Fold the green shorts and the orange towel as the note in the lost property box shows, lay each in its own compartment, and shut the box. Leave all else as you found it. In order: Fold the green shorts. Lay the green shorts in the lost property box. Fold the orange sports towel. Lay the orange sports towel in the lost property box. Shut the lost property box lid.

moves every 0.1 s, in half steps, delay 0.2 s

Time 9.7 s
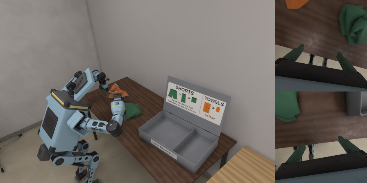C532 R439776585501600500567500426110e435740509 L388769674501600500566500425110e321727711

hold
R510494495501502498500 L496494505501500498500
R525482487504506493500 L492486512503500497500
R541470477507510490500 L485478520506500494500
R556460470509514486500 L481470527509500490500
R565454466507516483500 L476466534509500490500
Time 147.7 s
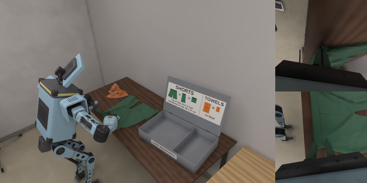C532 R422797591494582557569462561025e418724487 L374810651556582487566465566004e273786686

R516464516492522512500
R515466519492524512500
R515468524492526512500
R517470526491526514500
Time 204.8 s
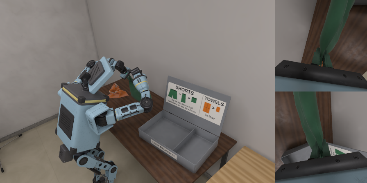C532 R497724624529588538563453562010e499713536 L465723657538588528437547438010e375685673

B500477500
B500474500
B500472500
B500470500
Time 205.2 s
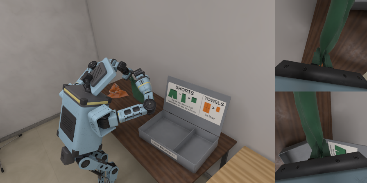C532 R504724616529588537563453562010e505713528 L471723650538588528437547438010e382685665

B500468500
B500466500
B500464500
B500463500
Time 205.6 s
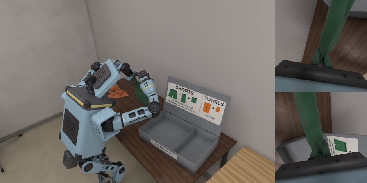C532 R513724606529588537563453562010e515713517 L480723639538588528437547438010e391685655

B500462500
B500462499
B500462499
B500462500
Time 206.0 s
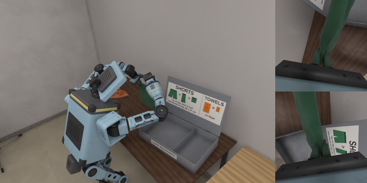C532 R524724594529588538563453562010e526713505 L491723627538588528437547438010e402685642

B500461500
B500462500
B500463500
B500464500
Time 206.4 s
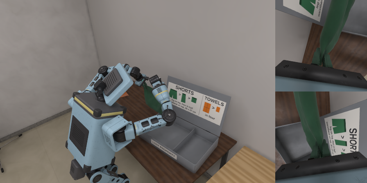C532 R535724581529588537563453562010e537713492 L503723614538588528437547438010e413685630

B500465500
B500467500
B500469500
B500471500
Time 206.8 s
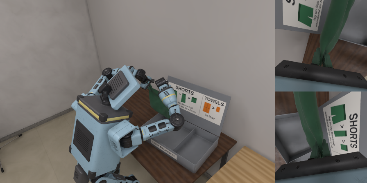C532 R545724569529588538563453562010e547713481 L513723602538588528437547438010e424685618

B500474500
B500476500
B500479500
B500482500
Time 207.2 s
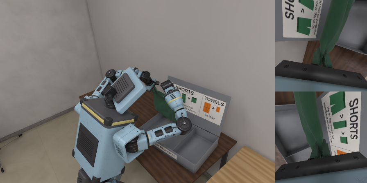C532 R554724560529588538563453562010e555713472 L521723593538588528437547438010e432685609

B500485500
B500488500
B500491500
B500495500
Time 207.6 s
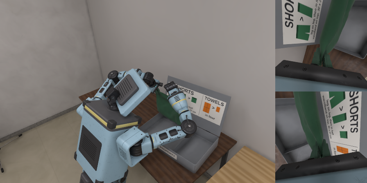C532 R559724554529588538563453562010e559713467 L526723587538588528437547438010e436685604

hold
hold
hold
hold
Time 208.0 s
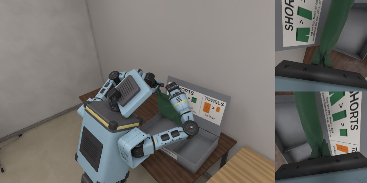C532 R560724553529588538563453562010e560713466 L527723586538588528437547438010e437685603

hold
hold
hold
R503514503 L501514503
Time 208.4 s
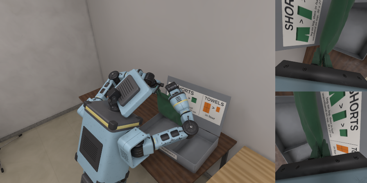C532 R560724553529588538563453562010e560713466 L527723586538588528437547438010e437685603

R508530509 L506532506
R513546513500498500500 L509548511500498500500
R516554516 L512558514
R517560518501498498500 L514562515502498501500
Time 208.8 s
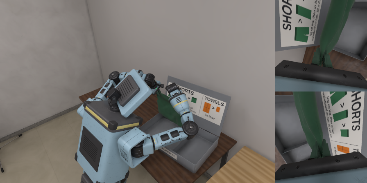C532 R561728554529588538563453562010e560716465 L528728587538588528437547438010e438689604

R517560518 L513562517e511528504
R517562518 L515562518e510524503
R517564518 L515564518501498498500
R519562519 L519562519
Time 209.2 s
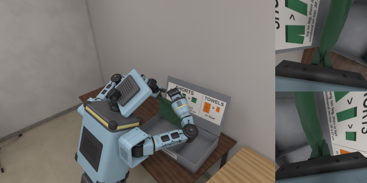C532 R565742558529588538562453563010e560723466 L531741591537588529438547437010e440695605

R523554520500500500500 L522554522
R529542528 L529544528
R533534534 L531536533
R530522531 L529524533
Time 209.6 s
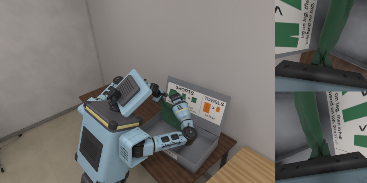C532 R569755562528588537562453563010e559729468 L536754595537588529438547437010e444702605

R524512524 L526512525
R515504513 L513504513
L503500503
hold
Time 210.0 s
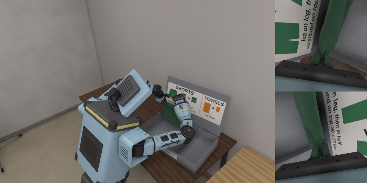C532 R575760569528588537562453563010e557729472 L542759601537588529438547437010e447706603

hold
hold
hold
R500498500 L499498502
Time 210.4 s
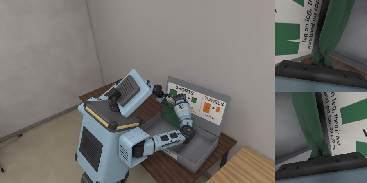C532 R576760569529588538562453563010e557729472 L543759601538588529438547437010e447706603

R501498503
hold
hold
hold
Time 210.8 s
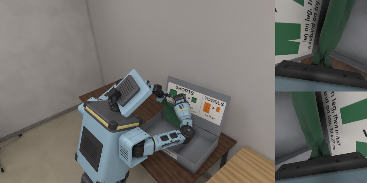C532 R576759569529588538562453563010e557729473 L543759602538588529438547437010e447706603

L500498500
hold
hold
hold
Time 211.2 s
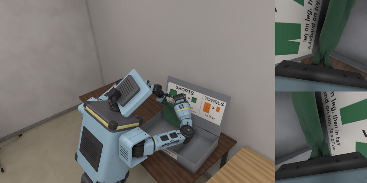C532 R576759569529588538562453563010e557729473 L543759602538588529438547437010e447706603

hold
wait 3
R513504513 L513504513
R520510521 L520512521
R510524509 L510526509e510508495
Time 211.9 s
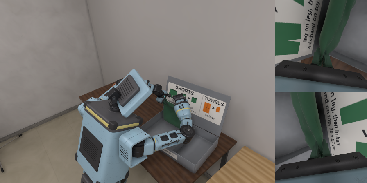C532 R577760570529588538562453563010e557729474 L544759603538588529438547437010e448706603

R489534488 L489534490500500500500
R470532469500500500500e511516466 L472528470
R458524459499500502500 L460522460499500502500
R457520457497500503500 L457520459
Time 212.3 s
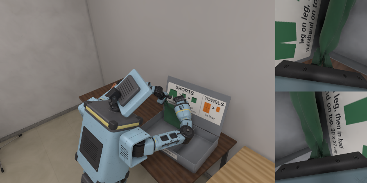C532 R575766569529588537562453563010e557732471 L542766601537588529438547437010e447708603

R457524457 L457522459497500503500
R457526457494500504500 L458526459494500504500
R458532459494500504500 L460530460494500504500
R462536462494500504500 L462536461496500505500e492506506
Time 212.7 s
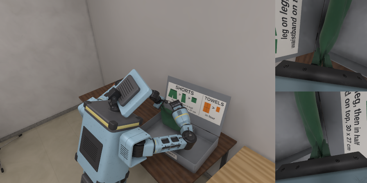C532 R566771559527589536563456564010e559736463 L533770592536589527437544436010e443709606

R465538464494500504500 L464538463496500505500e494508504
R471532472496498505500 L471530472497500503500e494510504
R480524479 L479524481497500503500e497512503
R489510490499500502500 L489512490e497504501
